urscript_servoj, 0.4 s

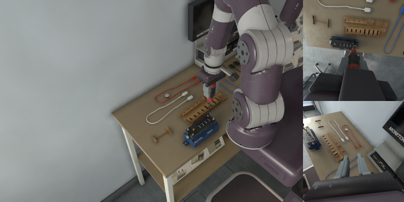R joints 27 9 56 106 99 46 -11, 408 -192 218, 52 53 -67, 84 -45 29, 26. L joints -25 11 33 118 0 17 21, 319 69 211, 1 -1 -100, -5 -100 1, 30. Torso joints 814. Base. Camera -156 618 940, 60 -34 -73, -59 -80 -11
servoj([0.4759, 0.1568, 0.9690, 1.8528, 1.7202, 0.7943, -0.1900]) # right
rq_move(184) # right
servoj([-0.4287, 0.1969, 0.5748, 2.0639, 0.0060, 0.2922, 0.3694]) # left
rq_move(174) # left
set_torso([0.814])
set_base([0.000, 0.000, 0.0000])

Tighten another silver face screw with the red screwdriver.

servoj([0.4752, 0.1561, 0.9679, 1.8534, 1.7198, 0.7938, -0.1884]) # right
servoj([-0.4316, 0.2101, 0.5753, 2.0579, -0.0086, 0.2937, -0.2871]) # left
rq_move(254) # left
